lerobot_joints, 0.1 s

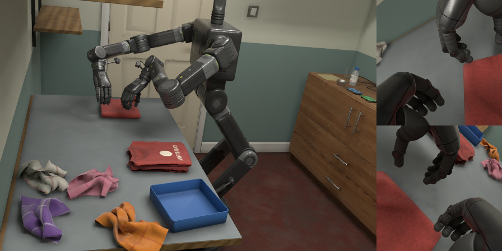R joints 71 8 -76 53 102 -72 -70, 512 41 77, 0 0 -100, -28 96 0, 44, tips 15 17 125, 21 76 125, 4 76 125, -12 77 121, -28 79 109. L joints 57 30 -80 122 25 -112 107, 393 107 81, 1 0 -100, -87 -49 -1, 44, tips 15 -17 124, 21 -77 125, 4 -76 125, -13 -77 122, -28 -79 109. Torso joints 343. Base. Camera 608 1874 784, -26 -88 -40, -97 22 13
{"right_j1.pos": 70.8, "right_j2.pos": 8.0, "right_j3.pos": -75.8, "right_j4.pos": 53.3, "right_j5.pos": 102.0, "right_j6.pos": -71.8, "right_j7.pos": -69.6, "right_grip.pos": 46, "right_thumb_x.pos": 15.2, "right_thumb_y.pos": 17.0, "right_thumb_z.pos": 124.5, "right_index_x.pos": 21.1, "right_index_y.pos": 76.3, "right_index_z.pos": 125.3, "right_middle_x.pos": 3.8, "right_middle_y.pos": 76.3, "right_middle_z.pos": 125.1, "right_ring_x.pos": -12.3, "right_ring_y.pos": 76.8, "right_ring_z.pos": 121.2, "right_little_x.pos": -27.5, "right_little_y.pos": 79.0, "right_little_z.pos": 109.1, "left_j1.pos": 57.2, "left_j2.pos": 29.8, "left_j3.pos": -80.5, "left_j4.pos": 121.8, "left_j5.pos": 25.1, "left_j6.pos": -112.2, "left_j7.pos": 107.0, "left_grip.pos": 46, "left_thumb_x.pos": 15.2, "left_thumb_y.pos": -17.3, "left_thumb_z.pos": 124.3, "left_index_x.pos": 21.0, "left_index_y.pos": -76.6, "left_index_z.pos": 125.1, "left_middle_x.pos": 3.9, "left_middle_y.pos": -76.4, "left_middle_z.pos": 125.2, "left_ring_x.pos": -12.8, "left_ring_y.pos": -77.1, "left_ring_z.pos": 121.6, "left_little_x.pos": -28.0, "left_little_y.pos": -79.1, "left_little_z.pos": 109.2, "t1.pos": 342.5, "forward.pos": 0.0, "left.pos": 0.0, "turn_left.pos": 0.0}

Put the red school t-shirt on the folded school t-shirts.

{"right_j1.pos": 70.6, "right_j2.pos": 4.2, "right_j3.pos": -76.3, "right_j4.pos": 49.7, "right_j5.pos": 101.7, "right_j6.pos": -71.3, "right_j7.pos": -70.7, "right_grip.pos": 46, "right_thumb_x.pos": 15.2, "right_thumb_y.pos": 17.1, "right_thumb_z.pos": 124.6, "right_index_x.pos": 20.9, "right_index_y.pos": 76.7, "right_index_z.pos": 125.1, "right_middle_x.pos": 4.2, "right_middle_y.pos": 76.4, "right_middle_z.pos": 124.8, "right_ring_x.pos": -12.2, "right_ring_y.pos": 76.9, "right_ring_z.pos": 121.1, "right_little_x.pos": -27.5, "right_little_y.pos": 79.2, "right_little_z.pos": 109.1, "left_j1.pos": 59.4, "left_j2.pos": 26.8, "left_j3.pos": -84.9, "left_j4.pos": 119.6, "left_j5.pos": 28.3, "left_j6.pos": -115.4, "left_j7.pos": 117.4, "left_grip.pos": 46, "left_thumb_x.pos": 15.1, "left_thumb_y.pos": -17.4, "left_thumb_z.pos": 124.3, "left_index_x.pos": 21.0, "left_index_y.pos": -76.5, "left_index_z.pos": 125.1, "left_middle_x.pos": 3.8, "left_middle_y.pos": -76.6, "left_middle_z.pos": 124.9, "left_ring_x.pos": -12.8, "left_ring_y.pos": -77.1, "left_ring_z.pos": 121.6, "left_little_x.pos": -28.0, "left_little_y.pos": -79.3, "left_little_z.pos": 109.2, "t1.pos": 343.0, "forward.pos": 0.0, "left.pos": 0.0, "turn_left.pos": 0.0}
